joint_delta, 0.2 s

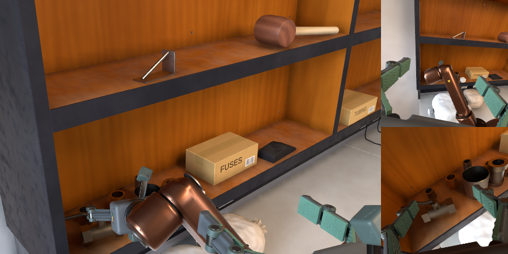R joints 49 -11 16 99 111 91 36, 696 -339 110, 40 -80 -44, -91 -42 -7, 120. L joints 49 46 2 130 -99 63 5, 439 39 375, 51 -86 -7, -86 -49 -15, 138. Torso joints 644. Camera 504 454 667, 3 -91 -40, -100 -4 1

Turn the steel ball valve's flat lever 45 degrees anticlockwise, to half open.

R509487515478531513463500
